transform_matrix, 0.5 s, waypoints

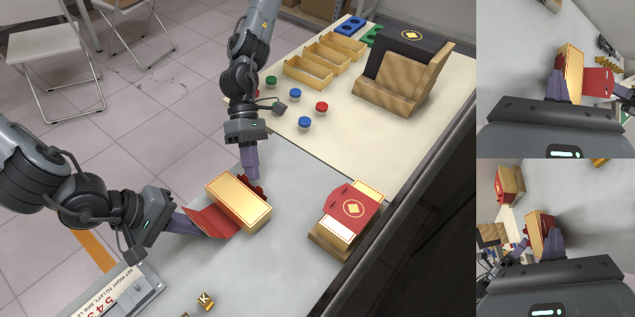R 462 -293 59, 42 59 -69, -6 -74 -67, 0. L 454 -116 46, 61 -46 -65, -7 -84 53, 0. Camera 729 -435 611, -45 45 -77, 73 69 -2
right matrix: 0.904 -0.060 0.424 0.462 -0.324 -0.742 0.587 -0.293 0.279 -0.668 -0.690 0.059; gripper: 0.000
left matrix: 0.792 -0.072 0.607 0.454 0.278 -0.842 -0.462 -0.116 0.544 0.534 -0.647 0.046; gripper: 0.000

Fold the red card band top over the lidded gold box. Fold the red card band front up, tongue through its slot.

right matrix: 0.904 -0.058 0.423 0.463 -0.323 -0.741 0.589 -0.271 0.279 -0.669 -0.689 0.047
left matrix: 0.761 -0.334 0.556 0.455 0.000 -0.857 -0.515 -0.126 0.649 0.391 -0.653 0.033; gripper: 0.001
